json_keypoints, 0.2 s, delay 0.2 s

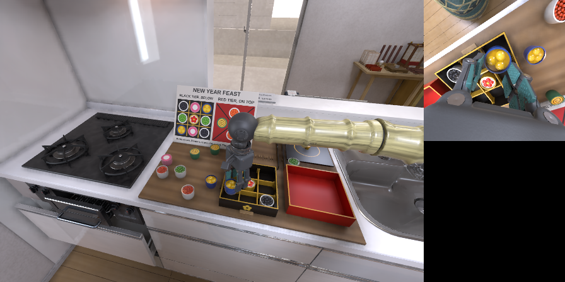R 598 -20 118, 0 0 -100, 78 63 0, 49. Base. Camera 136 10 652, 78 10 -61, 13 -99 0
{"arm": {"points": [597.8, -20.2, 238.0, 571.2, -41.6, 117.8, 624.8, 2.1, 118.1]}, "base": [0.0, 0.0, 0.000]}

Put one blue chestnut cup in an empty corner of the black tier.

{"arm": {"points": [597.5, -19.3, 231.7, 571.3, -40.8, 111.7, 624.1, 2.3, 111.8]}, "base": [0.1, 0.0, 0.001]}
